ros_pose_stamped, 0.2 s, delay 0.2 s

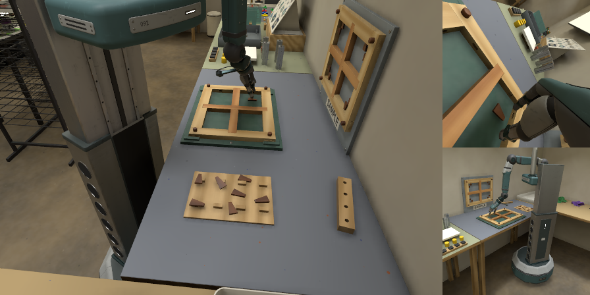R 102 530 861, 34 14 -93, -38 93 0, 26, tips 15 19 127, 14 77 129, 6 44 74. Base. Camera 586 -389 1366, -45 65 -62, 82 58 1
pose: {position: {x: 0.1022, y: 0.5302, z: 0.8607}, orientation: {x: -0.189, y: 0.964, z: 0.037, w: 0.185}}
gripper: {position: 0.0262}
thumb: {thumb_x: 0.0149, thumb_y: 0.0194, thumb_z: 0.1272}
index: {index_x: 0.0142, index_y: 0.0773, index_z: 0.1285}
middle: {middle_x: 0.0061, middle_y: 0.0439, middle_z: 0.0742}
base: {forward: 0.0000, left: 0.0000, turn_left: 0.000}

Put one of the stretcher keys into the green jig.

gripper: {position: 0.0712}
thumb: {thumb_x: 0.0151, thumb_y: -0.0123, thumb_z: 0.1232}
index: {index_x: 0.0152, index_y: 0.1055, index_z: 0.1241}
middle: {middle_x: 0.0063, middle_y: 0.0438, middle_z: 0.0733}
base: {forward: 0.0002, left: 0.0000, turn_left: 0.000}
